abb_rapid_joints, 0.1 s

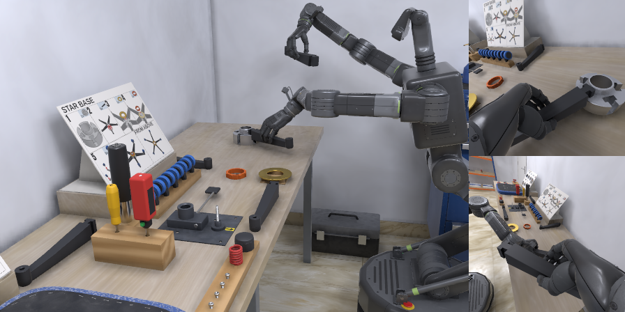R joints 125 45 -73 50 120 -103 -15, 555 -303 370, -26 28 -92, 71 70 1, 27, tips 17 27 124, 21 70 125, 4 68 125, -12 66 121, -28 65 109. L joints 102 -1 -98 71 48 -83 130, 659 -72 57, 31 -29 -90, -71 -70 -2, 27, tips 17 -27 124, 20 -70 126, 4 -68 125, -12 -65 122, -28 -64 109. Torso joints 157. Base. Camera 259 1706 591, 28 -90 -32, -96 -28 -4
T_ROB_R: MoveAbsJ [125.4,44.6,-72.8,50.1,120.4,-102.5,-14.5], vmax, fine, tool0;
T_ROB_R: g_MoveTo 26.6;
T_ROB_R: Set_thumb [17.1,27.1,124.0];
T_ROB_R: Set_index [21.2,69.6,125.5];
T_ROB_R: Set_middle [4.0,67.9,125.3];
T_ROB_R: Set_ring [-12.0,66.0,121.2];
T_ROB_R: Set_little [-27.6,64.7,109.5];
T_ROB_L: MoveAbsJ [102.3,-0.5,-98.1,71.0,47.8,-82.5,130.4], vmax, fine, tool0;
T_ROB_L: g_MoveTo 26.5;
T_ROB_L: Set_thumb [17.2,-27.2,123.8];
T_ROB_L: Set_index [20.2,-69.7,125.7];
T_ROB_L: Set_middle [4.0,-67.7,125.4];
T_ROB_L: Set_ring [-12.4,-65.0,121.5];
T_ROB_L: Set_little [-27.8,-64.4,108.9];
Set_torso [156.7];
Set_base [0.0,0.0,0.0];

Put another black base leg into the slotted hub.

T_ROB_R: MoveAbsJ [125.5,44.5,-72.8,49.9,120.4,-102.6,-14.6], vmax, fine, tool0;
T_ROB_R: g_MoveTo 12.0;
T_ROB_R: Set_thumb [18.4,57.9,111.3];
T_ROB_R: Set_index [20.7,53.8,121.1];
T_ROB_R: Set_middle [3.9,56.9,121.4];
T_ROB_R: Set_ring [-11.6,61.3,119.7];
T_ROB_L: MoveAbsJ [101.5,-0.8,-98.3,70.4,47.1,-82.0,130.6], vmax, fine, tool0;
T_ROB_L: g_MoveTo 11.5;
T_ROB_L: Set_thumb [18.4,-58.6,111.3];
T_ROB_L: Set_index [20.7,-54.1,121.2];
T_ROB_L: Set_middle [4.5,-58.4,122.1];
T_ROB_L: Set_ring [-11.9,-59.6,119.9];
T_ROB_L: Set_little [-27.8,-64.5,108.9];
Set_base [-0.1,-0.1,0.0];
